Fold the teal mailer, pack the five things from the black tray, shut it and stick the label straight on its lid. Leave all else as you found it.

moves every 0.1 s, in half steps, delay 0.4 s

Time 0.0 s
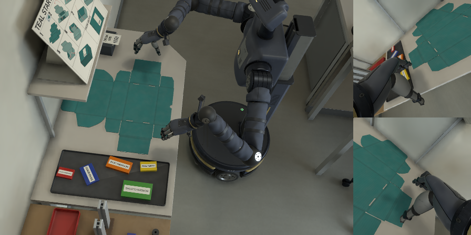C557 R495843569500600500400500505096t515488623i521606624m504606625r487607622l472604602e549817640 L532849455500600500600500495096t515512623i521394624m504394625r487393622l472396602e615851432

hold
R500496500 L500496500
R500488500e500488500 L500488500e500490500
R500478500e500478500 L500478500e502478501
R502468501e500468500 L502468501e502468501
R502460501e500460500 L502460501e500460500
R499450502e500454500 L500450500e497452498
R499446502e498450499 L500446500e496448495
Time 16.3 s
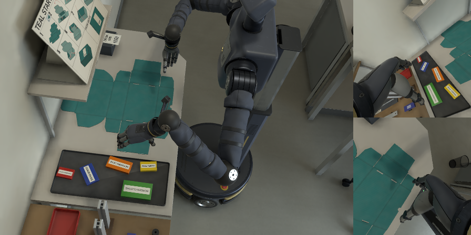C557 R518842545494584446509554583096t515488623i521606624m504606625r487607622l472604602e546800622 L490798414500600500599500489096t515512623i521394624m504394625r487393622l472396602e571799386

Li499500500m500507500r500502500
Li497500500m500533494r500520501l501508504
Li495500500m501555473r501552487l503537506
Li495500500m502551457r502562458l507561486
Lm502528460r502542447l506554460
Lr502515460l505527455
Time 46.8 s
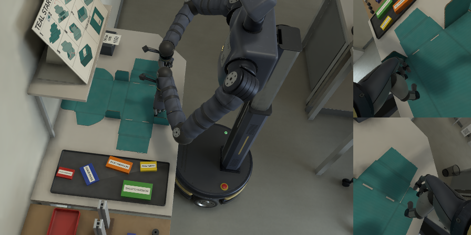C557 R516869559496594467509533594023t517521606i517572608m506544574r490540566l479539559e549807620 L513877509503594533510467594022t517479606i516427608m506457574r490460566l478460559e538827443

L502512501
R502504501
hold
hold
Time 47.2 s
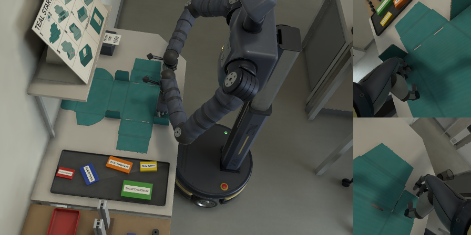C557 R521880563498598480510520598023t517521606i517572608m506544574r490540566l479539559e551810618 L515882509503595531509469595021t517479606i517428607m506457574r490460566l478460559e540829444

R498514496
R500526493 Li500498502
R499520486
R498506480 Li499497503
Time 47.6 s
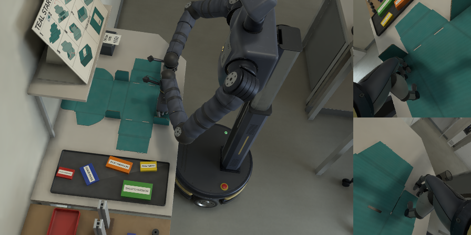C557 R522881564498598482510518598023t517521606i517572608m506544574r490540566l479539559e551812617 L515883509503595530509470595021t517479606i517429606m506457574r490460566l478460559e540829444

R496504475
R496502475 L500510500
R498496480 Li499497503
R499488486496498500500i501495500 L502510501
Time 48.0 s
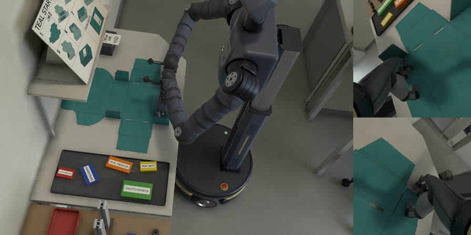C557 R522884562498598483510517598023t517521606i517572607m506544574r490540566l479539559e551813615 L516883509502595530510470595021t517479606i517428607m506457574r490460566l478460559e540829444

R498478492490500501500i501493499
R498470492485500502500i501491498e505482524
R497466489481500500500i501489498e504480525 Li499497503
R497468486481500500500i502488497
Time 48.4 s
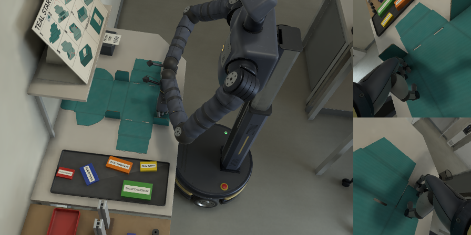C557 R521883559498599483510517598026t517521606i516579609m506544574r490540566l479539559e549815612 L515883509502596529510470595021t517479606i517428607m506457574r490460566l478460559e539829444

R498480487487498502500i502487497
R497492489 Li499497503
Ri499500500 Li499497504
Ri499505501 Li499496504
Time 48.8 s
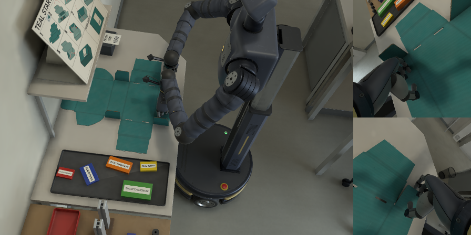C557 R521877558497596473510527596026t517521606i516578609m506544574r490540566l479539559e550812616 L515882509502596529510470595021t517479606i517428607m506457574r490460566l478460559e540829444

Li499495504
Ri500503501
R499500502 L502512504i499495503
R501500503i500501500
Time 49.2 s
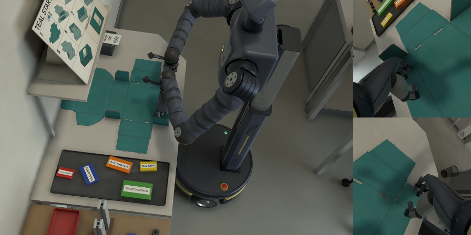C557 R521875556497595469509531595020t517521606i517568607m506544574r490540566l479539559e551811618 L515882509502595530509470595021t517479606i517429607m506457574r490460566l478460559e540829444

hold
Li499495503
hold
hold
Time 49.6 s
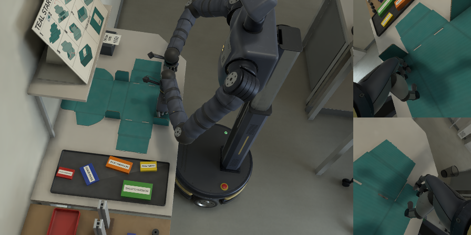C557 R521875556497595469509531595022t517521606i517572608m506544574r490540566l479539559e551811618 L515882509502595530509470595021t517479606i517428608m506457574r490460566l478460559e540829444

R501512522501502498500 Li499495503
R503526539504502498500
R503538530
R499542509504500500500
R497528486500500500500
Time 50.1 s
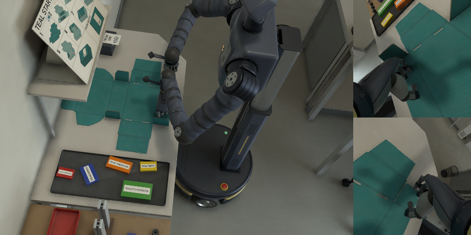C557 R521875556497595469509531595023t517521606i517573607m506544574r490540566l479539559e551811618 L515882509502595530510470595022t517479606i517428608m506457574r490460566l478460559e540829444

R496508472495500501500
R496492472490500501500
R494482475486500501500e497492505
R494470478481500500500i500495500e499486513
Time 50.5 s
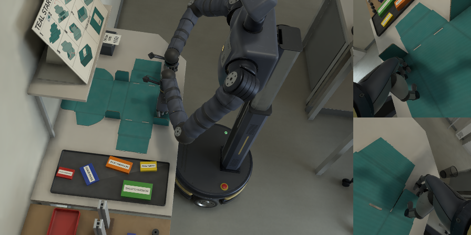C557 R522882562497596472510528595023t517521606i517573607m506544574r490540566l479539559e554811620 L515882509502596530510470595022t517479606i516427608m506457574r490460566l478460559e539829444

R496464479480498502500i501492499e503486518
R495476481i501490499
Ri501489499 Li499497503
Ri501488499 Li499498503
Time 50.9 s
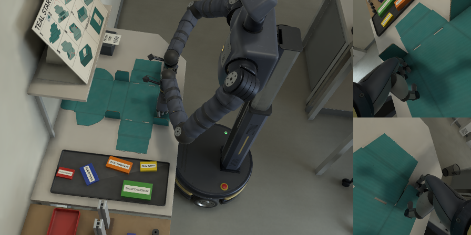C557 R521881558496594466510534593026t517521606i516579608m506544574r490540566l479539559e554812619 L515882509502596529510471595022t517479606i516426608m506457574r490460566l478460559e539829444

Ri502488499
Ri502489499 Li500499503
Ri501489499 Li500500503
Ri501489499
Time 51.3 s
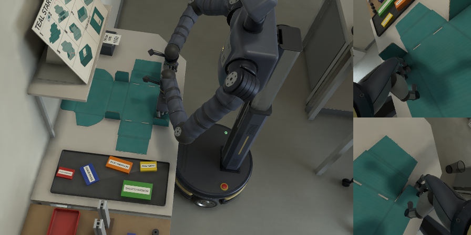C557 R521876556496591459510541591026t517521606i516578608m506544574r490540566l479539559e554810622 L515882509502596529510471595023t517479606i516426608m506457574r490460566l478460559e539829444

Ri501489499
R496500484496500500500 Li500501503
R496488475493500500500
R494476466490498501500i501492499
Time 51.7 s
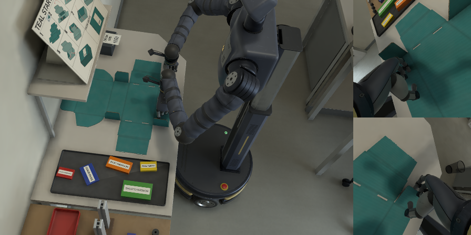C557 R521876556495591459510541591024t517521606i516575607m506544574r490540566l479539559e554810622 L515882509502596529510471595023t517479606i516425608m506457574r490460566l478460559e539829444

R494470455483498501500
R495472453483500501500i500496500
R496482475490500501500i500501500
R497494493i500502500 Li499499502
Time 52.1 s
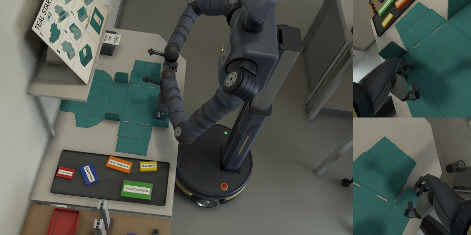C557 R521874555495591458510542590022t517521606i517571607m506544574r490540566l479539559e554810622 L515882509502596529509471595022t517479606i517427608m506457574r490460566l478460559e539829444

R499498502498500499500i499504500
R499500502i499504500
Ri499504500
Ri499503501
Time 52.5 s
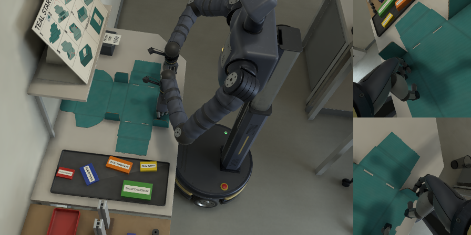C557 R520869546494586449509551586019t517521606i518565607m506544574r490540566l479539559e553810621 L515882508502596529509471595022t517479606i517428608m506457574r490460566l478460559e540829444

hold
hold
Ri500501500
hold
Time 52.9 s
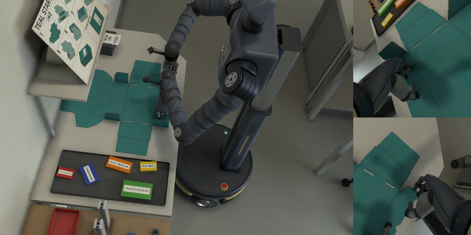C557 R520868547495586449509552585022t517521606i517571607m506544574r490540566l479539559e553810621 L515882508502596529509471595022t517479606i517427608m506457574r490460566l478460559e539829444

R495500485497500501500 L503510507509502496500
R492498458490500501500 L502508504521502496500
R491504437483500501500e488516470 L503506502523502497500
R492518423478500501500m500500502e494526464
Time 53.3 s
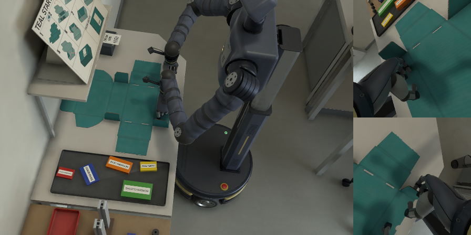C557 R520868547495586449509552585023t517521606i516573608m506544574r490540566l479539559e553810621 L515882509502596529509471595022t517479606i517427608m506457574r490460566l478460559e539829444

R491534429480500502500i500499499e513544459 L502512504507500497500
R491548444485500502500e534558455
R495546462490500501500i500499500e533548464
R498532480495500501500 Li500498501
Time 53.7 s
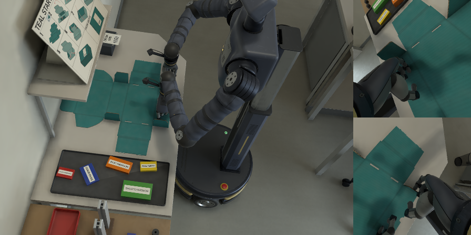C557 R519868539494582443509557581023t517521606i516574608m506543573r490540566l479539559e551812617 L515881509503593538510462592022t517479606i516427608m506457574r490460566l478460559e541829440

R498494496499500502500
R500450504500500500500
R497418510503500499500 L502502501508500498500
R501410514505500499500 L502486497511500497500i500499501
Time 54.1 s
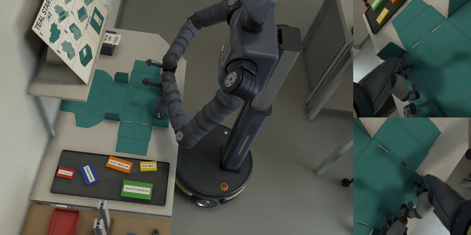C557 R518876526493575434508566574023t517521606i517573607m506543575r490540566l479539559e556822608 L515881509503592538510462592021t517479606i516428608m506457574r490460566l478460559e541829439

R501428514505500499500 L501458487514500497500
R502460513505500499500e484482507 L497422477517500499500i500500499e494480455
R499480518507500500500 L492406467517500499500i500501498e488472449
R493482528510500499500e486478515 L484408456510502499500i500501499
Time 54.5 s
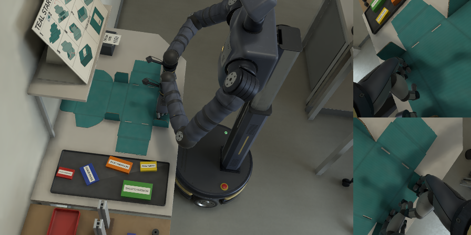C557 R517867526493576435508566575022t517521606i517572608m506543575r490540566l479539559e554821609 L515881509504592539510461591022t517479606i517427609m506457574r490460566l478460559e541829439

R483476544513500498500e481466524 L473420444503502499500
R474468559515500498500e483460529 L461436433494500499500
R477472554513498498500 L465458442491500499500e480462463
R489486526507500500500 L482482471e487476478
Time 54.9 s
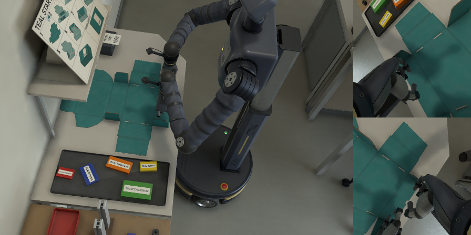C557 R517857530493578438508562578022t517521606i517572608m506543575r490540566l479539559e551817610 L515867505505587549509451587022t517479606i517427608m506457574r490460566l478460559e541825430

R499498506503500499500
R501500498
hold
hold
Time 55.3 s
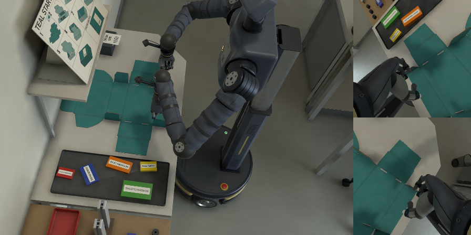C557 R513851541494584446509554584022t517521606i517572608m506543575r490540566l479539559e547810615 L508852492505588547509452588022t517479606i517427608m506457574r490460566l478460559e537817420

hold
L502502501
hold
hold
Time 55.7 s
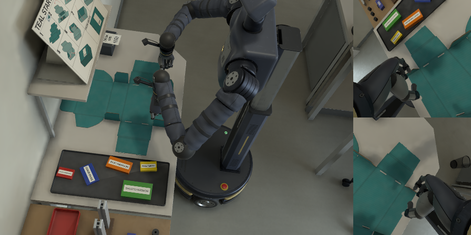C557 R513851542495585447509553584022t517521606i517572608m506543575r490540566l479539559e547810615 L508852491505588547509453588022t517479606i517427608m506457574r491460566l478460559e536816420

R501502498
hold
R500500500
Lt500502504i500496506m500500504r500500501
Lt501510513i500486514m499497520r499501514l501502505
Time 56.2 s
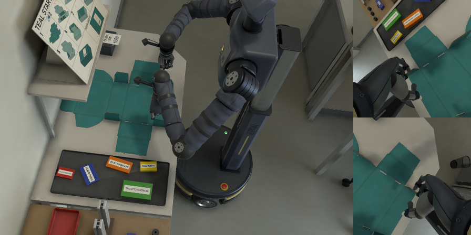C557 R513851542495585447509553584022t517521606i517572608m506543575r490540566l479539559e547810615 L508852491505588547509453588022t517479606i517427608m506457574r490460566l478460559e536816420

Lt500522517i501475516m498475542r498489540l501500526
Lt499529512i503473509m498451544r496455553l497477546
Lt501522504i505483502m499442528r498437540l492442539
Lt498512499m500466510r499446516l492438517
Lt498505499i502498500m500482501r501476501l497462499
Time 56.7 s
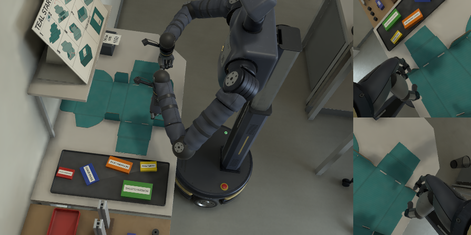C557 R513851542495585447509553584022t517521606i517572608m506543575r490540566l479539559e547810615 L508852491505588547509453588027t517482611i516422615m506457581r490461569l479461560e536816420

Lm500493500r500489498l500486495
Lr500495499l500494497
Ll500495497
hold
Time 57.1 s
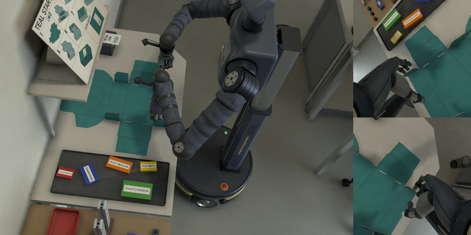C557 R513851542495585447509553584022t517521606i517572608m506543575r490540566l479539559e547810615 L508852491505588547509453588096t517510623i521395624m504401626r487404623l472412609e536816420

Rt500498504i500504506m500500504r500500501
Rt502490514i500514515m499501520r500498512l501498505
Rt501479517i501526516m498529543r498512541l500500525
Rt498471512i503527509m498555544r497546554l497522545
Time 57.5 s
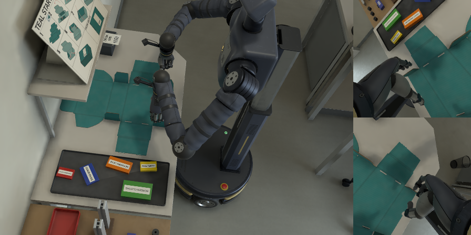C557 R513851542495585447509553584022t517521606i517572608m506543575r490540566l479539559e547810615 L508852491505588547509453588096t515512623i521396625m504394626r487393622l472397603e536816420

Rt498478504i505517502m499553528r497562541l492558539
Rm500536508r499549515l492563517
Rt499496499i502501500m500517500r501523500
Rr500512498l500515495
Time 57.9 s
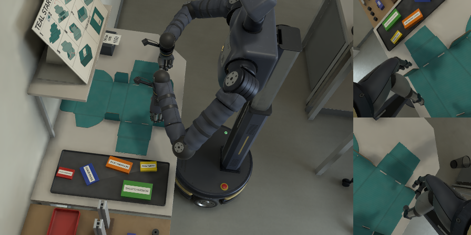C557 R513851542495585447509553584054t518506622i517594624m505555609r489542594l480536576e547810615 L508852491505588547509453588096t515512623i521396625m504394626r487393622l473398603e536816420

Rr500508499
R498500503500496500500t500508501i500496501m500495500r500497499l501500500 L498498496500504500500t500496501i500504501m500504500r500504500l500504502
R488500516502476501500t500516501i500488501m500488500r500489500l500493504 L484498484500524500500t500488502i500512501m500511500r500512500l500511505e485464470
R474500531506452501500i500487501m500488500r500489500l500492504 L468496467500548500500t500487501m500511500l500511505e480444451
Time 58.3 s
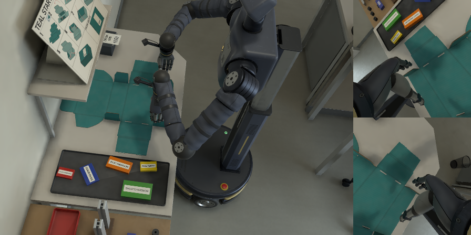C557 R513851542495585447509553584096t516489623i521605624m504604626r488600623l471601604e547810615 L508852491505588547509453588096t515512623i521396625m504394626r487393622l473398603e536816420

R469500537508442502500t500512500i500489500m500488500r500488500l500493503 L462496459500558500500t500487500i500507499m500511500r500511500l500512503e489448452
R467500536508442502500t500513500i500490500m500488500r500489500l500492503 L461496460499558502500t500490500i500507499m500512500r500511500l500512501e497458461
R467500532507442504500t500514500i500489500m500488500r500489500l500491502 L460496469498558503500t500488500i500510500m500512500r500511500l500511500e497464470
R466498526506442506500t500514500i500489500m500488500r500488500l500486501 L459494478499558506500t500487500i500511500m500512500r500511500l499509499
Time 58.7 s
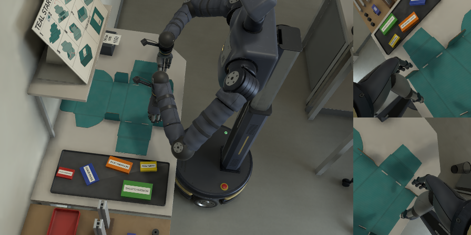C557 R511851544501585448498552585083t515499625i521596626m504598625r488597622l472599605e547808616 L506852488511588546521453586087t515505625i521405627m504401626r488401622l473407608e535813417

R463498520507442509500t500510500i500489500m500488500r500488500l500487500 L460494485498558508500t500489500i500511500m500512500r500512500l499504500
R460496513506440510500t500507500i500488500m500488500r500488500l500488500 L458496492497558510500t500490500i500511500m500512500r500512500l500504500
R458496508506442510500t500506498i500495499m500498499r500495500l500495500 L457496498497558512500t500499500i500504500m500501500r500507500l501500500
R459496506506442513500t500499500i500496500m500498500r500497500l500497500 L460496502497558512500t501491498i500506499m500503499r500506500l500503500
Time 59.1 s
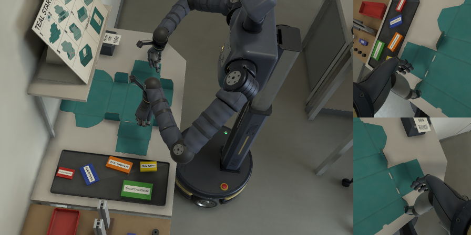C557 R505851552521588458459547578053t515515624i521583626m504583625r488584622l472587609e545801622 L497851481528589536557454569060t515490625i521416626m504416626r488415622l473422609e533803409

R460494504505442515500t500505499i500495499m500498500r500498500l500498500e491476507 L460494504497558512500t500498500i500504500m500504500
R459494506505442512500t502518496i500488498m500493499l500498500 L459494503496558514500t500496500i500504500
R459494506505444512500t500501500i500499500m500499500r500499500 L459496503498558515500t500494499i500504499m500502499
R460496504505444512500t501509498i500496499m500497499 L460496504499558513500t502478494i500512497m500505498
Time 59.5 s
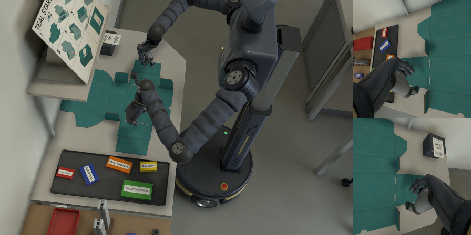C557 R496850555530592473426540554033t515525624i521571625m504573625r488572622l472574609e543796624 L488850479534592520584461538040t515481625i521426626m504425626r488427622l473426609e531798407

R461498503503442514500t499490502i500506501m500501501 L462496505499558513500t500497500i500503500m500502500
R464498502502442513500t499493502 L464498506500558512500t501494499i500504500m500504500
R468500499500442512500e499484506 L468502507503558511500t499512503i500493502m500498501
R469504498497442512500 L472504509505558512500
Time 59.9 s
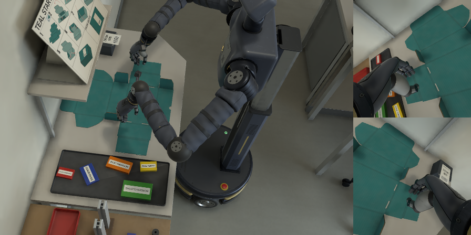C557 R487849557529595490406530518020t516532622i521565625m504569625r488570622l472572609e542791625 L479849479530595504595470498028t515474624i521432625m504430625r488430622l472428609e530795406

R471506494496442511500 L472506511506558510500
R474508494497442510500 L476506513507558509500
R475510492494442510500 L477508515508558507500
R476510490492442509500 L477512515509558508500
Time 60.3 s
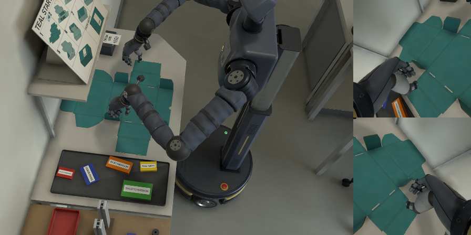C557 R479849557522598503406522475029t515525625i521569625m504569625r488570622l472572609e541788626 L471850480521598493587478456022t516470623i521434625m504433625r488430622l472428609e528793406

R477512488491442507500 L479512516510558506500
R477512488491440507500 L482512515509558505500
R477512488492440509500 L480512514509560505500
R478512489492442509500 L479514516510560506500
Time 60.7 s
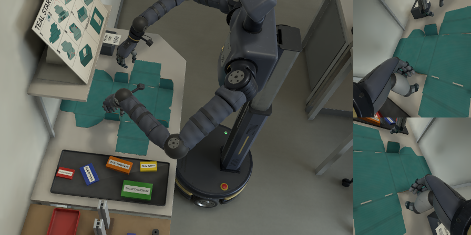C557 R473852556512599506424514436030t515525625i521569625m504569625r488570622l472572609e540788625 L465851483511599491561486422029t515475624i521431626m504431625r488430622l472428609e526793408

R477512488491442507500 L479512516510558506500
R478512489491444507500 L482510515509554505500
R488508493495464504500 L488506509505534503500
hold
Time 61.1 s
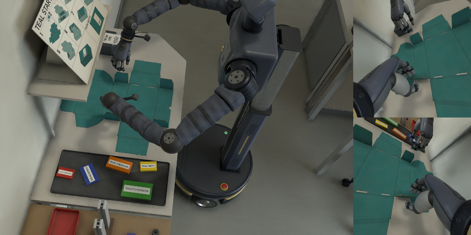C557 R467854553505600504459505409030t515525625i521569625m504569625r488570622l472572609e537790620 L460854486504600495521494402029t515475624i521431626m504431625r488430622l472428609e522795415

L503500499499502502500
hold
hold
hold
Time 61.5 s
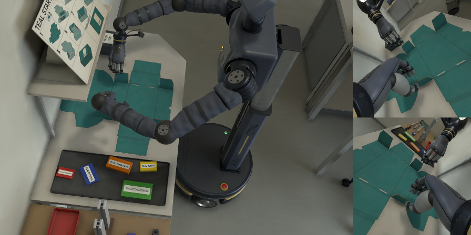C557 R463856551501600500490500401030t515525625i521569625m504569625r488570622l472572609e531794610 L457856489501600500490500400029t515475624i521431626m504431625r488430622l472428609e517797425

hold
R499500502 L499500497
hold
L500500500
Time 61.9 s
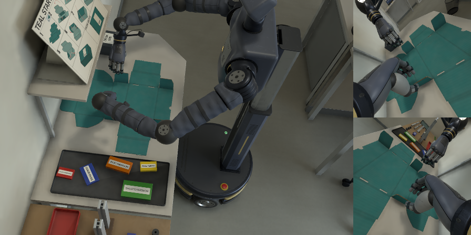C557 R463856551501600500490500401030t515525625i521569625m504569625r488570622l472572609e531794610 L457856489500600500490500401029t515475624i521431626m504431625r488430622l472428609e517797425

hold
hold
R500528500t500505500i500496500m500495500r500495500l500495500 L500528500t500499500i500502499r500505500l500505500
R501554498 L502554501t501490498i500507498m500502499
R501560498i500496500e500520481 L502560501t500497500i500504500m500503500l500503500
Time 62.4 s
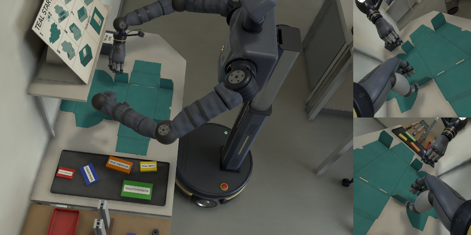C557 R463856551500600500490500401030t515525625i521569625m504569625r488570622l472572609e531794610 L457856489500600500490500401029t515475624i521431626m504431625r488430622l472428609e517797425

R498548499t501506498m500499499 L499546502t500492499i500503500m500502500l500502500
R500526500t500500499m500499500 L500526500t502482494i500509498m500505499
R503508499t500499500i500499500 L500508500t500499500i500501500m500501500
Lt501492498i500506499m500504499
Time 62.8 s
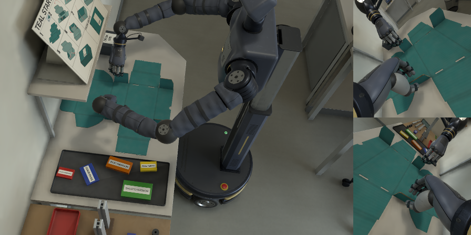C557 R463864551501600500490500401022t515529625i521566625m504565625r488565622l472568609e531796608 L457864489500600500490500401022t515471623i521435624m504432625r488434622l472432609e518800427

Lt499512504i500495502m500500501
hold
Lt499509502
L500498500
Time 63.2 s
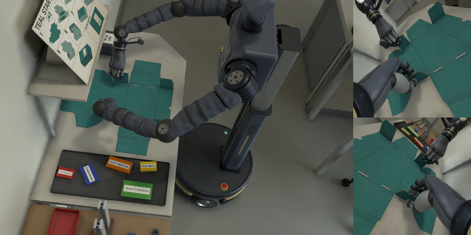C557 R463869551501600500490500401020t515530624i521564625m504564625r488565622l472567609e531799605 L457869489500600500490500401009t516461622i521440624m504435624r488435622l472433609e518802430

R501498498
hold
L500498500
hold
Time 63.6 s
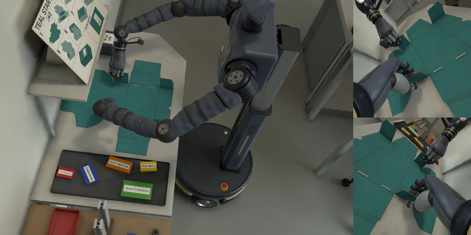C557 R463869551501600500490500401020t515529624i521564625m504564625r488565622l472567609e531799605 L457869489500600500490500401019t515470624i521436626m504436625r488435622l472433609e518802430

hold
Rt500505500i500496500m500495500r500495500l500495500 Lt500496500i500506500m500505500r500506500l501506500
hold
Rt500505500i500496500m500495500r500494500l500495500 Lt500496500i500507499m500505500r500506500l500506500
Rt500504500i500495500m500495500r500494500l500495500 Lt500496500i500507499m500505500r500506500l500506500
Rt500504500m500495500r500494500l500495500 Li500506500m500505500r500506500l500506500
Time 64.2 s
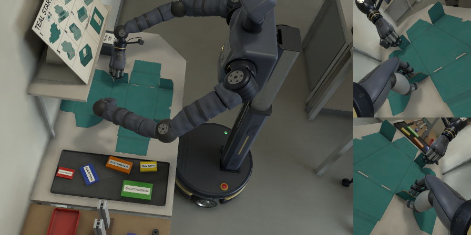C557 R463869551501600500490500401020t515529624i521564625m504564625r488565622l472567609e531799605 L457868489500600500490500401020t515471624i521436626m504436625r488435622l472433609e518802430

Rt500504500i500495500m500495500r500494500l501495500 Lt500497500m500505500r500506500l500506500
Rt500504500i500495500m500494500r500495500l501495500 Lt500496500i500504500m500505500r500505499
Rt500505500i500495500l500495500 Lm500505500
Rt500502499i500499499m500499499r500495499l500494500 Lt500498499m500500499r500505500l500505500
